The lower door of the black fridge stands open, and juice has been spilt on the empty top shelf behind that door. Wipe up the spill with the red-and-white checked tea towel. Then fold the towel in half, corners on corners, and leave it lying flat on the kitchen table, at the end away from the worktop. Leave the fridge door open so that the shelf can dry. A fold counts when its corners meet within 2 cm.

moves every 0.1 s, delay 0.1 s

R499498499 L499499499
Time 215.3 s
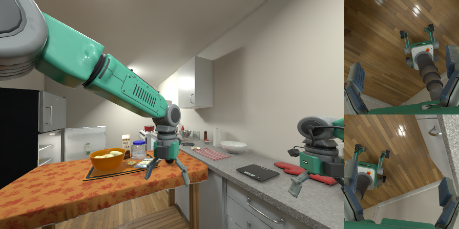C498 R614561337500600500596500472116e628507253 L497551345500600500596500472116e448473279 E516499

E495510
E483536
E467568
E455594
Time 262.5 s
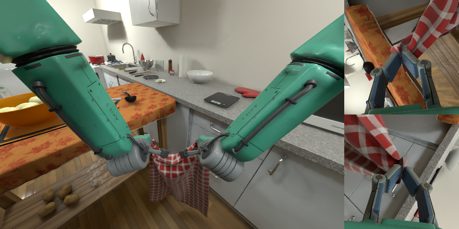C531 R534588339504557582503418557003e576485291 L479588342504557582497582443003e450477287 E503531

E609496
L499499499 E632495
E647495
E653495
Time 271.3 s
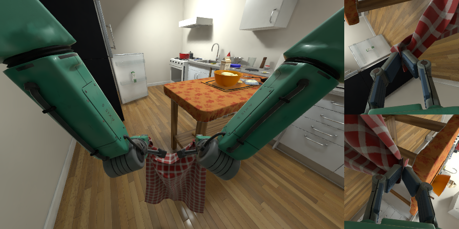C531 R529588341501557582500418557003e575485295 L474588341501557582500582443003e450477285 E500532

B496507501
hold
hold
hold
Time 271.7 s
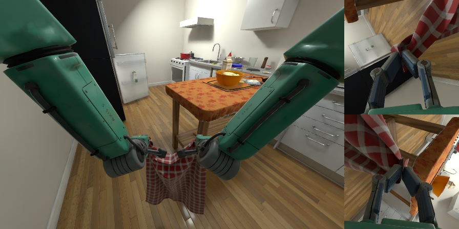C531 R529588341501557582500418557003e574485294 L474588341501557582500582443003e449477285 E500532

hold
hold
hold
hold
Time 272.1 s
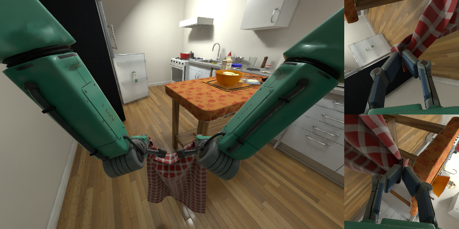C531 R529588341501558582500418557003e573485294 L473588341500557582500582443003e448477285 E500532

hold
hold
B503501500
B506502501
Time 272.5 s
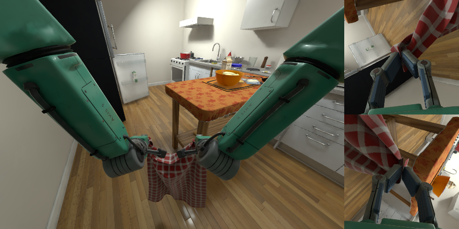C531 R529588341501557582500418557003e573485294 L473588341500557582500582443003e448477285 E500532

B509503501
B512505501
B516506501
B519507502
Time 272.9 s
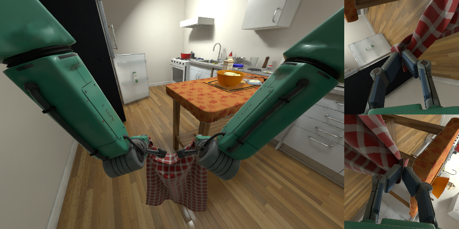C531 R529588341500557582501418557003e573485294 L473588341500557582499582443003e448477284 E500532

B522509502
B525510502
B527511503
B530512503
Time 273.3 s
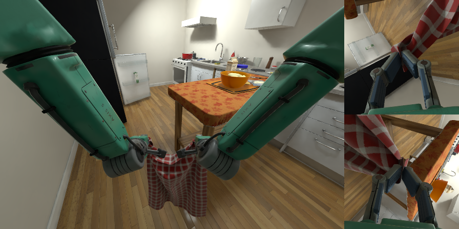C531 R529588341501557582500418557003e573485293 L473588341500557582500582443003e448477283 E500532

B534513503
B537514504
B539516504
B542517504
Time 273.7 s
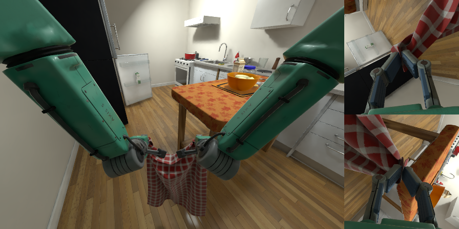C531 R528588341500557582500418557003e573485292 L473588341500558582499582442003e448477283 E500532

B544518504
B547518505
B549519505
B551520505
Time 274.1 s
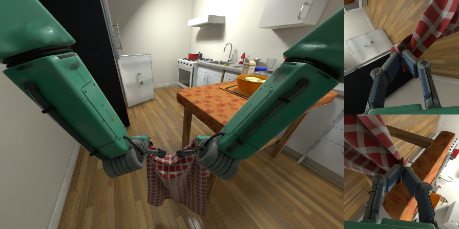C531 R529588341501557582500418557003e574485292 L473588341500557582500582443003e449477282 E500532

B553521505
B556522505
B558523506
B559524506
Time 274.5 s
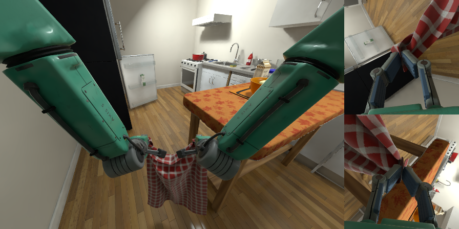C531 R529588341501557582500418557003e574485291 L473588341500557582499582443003e449477282 E500532

B561525506
B562525506
B564525506
B565526506
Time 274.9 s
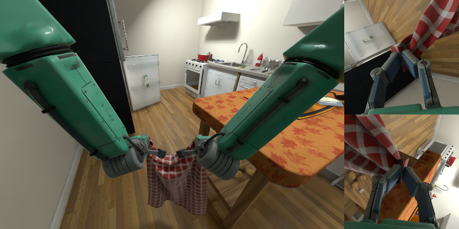C531 R529588341501557582500418557003e572485294 L473588341500557582499582443003e448477285 E500532

B566526506
B567527507
B568527507
B569527506
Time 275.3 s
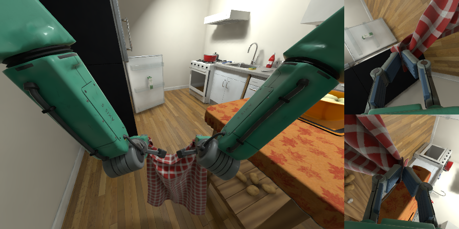C531 R529588341501557582501418557003e574485290 L473588341500557582499582443003e449477281 E500532

B569527507
B569528507
B570528507
B570528507
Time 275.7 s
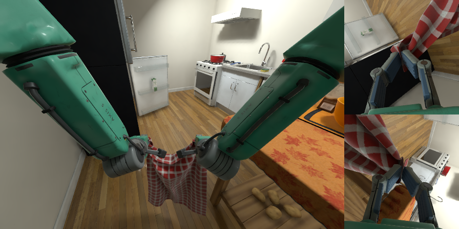C531 R529588341501557582500418557003e574485290 L473588341500557582499582443003e449477281 E500532

B570528507
B570528506
B569528506
B569527507
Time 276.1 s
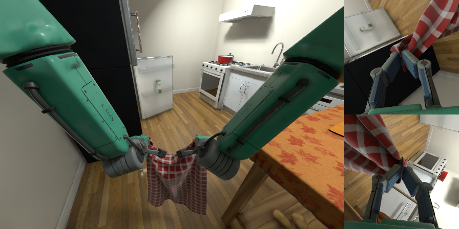C531 R529588341501558582500418558003e574485290 L473588341500558582499582442003e449477281 E500532

B568527507
B567527507
B566527506
B566526506
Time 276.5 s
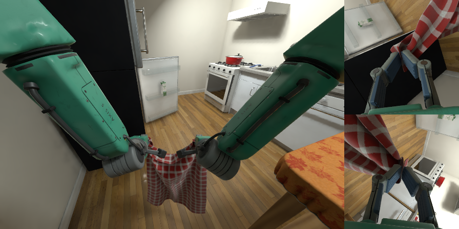C531 R529588341501558582500418558003e574485290 L473588341500558582499582442003e449477281 E500532

B565525506
B563525506
B561525506
B560524506
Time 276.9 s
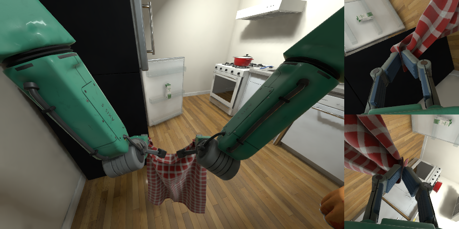C531 R529588341501558582500418558003e574485291 L473588341500558582499582442003e449477281 E500532

B558523506
B556522506
B554522505
B553521505
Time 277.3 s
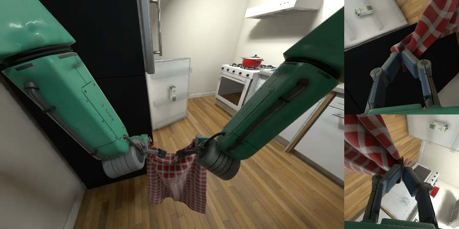C531 R529588341501558582500418558003e574485291 L473588341501558582500582442003e449477281 E500532

B551520505
B548519505
B545518504
B543517504
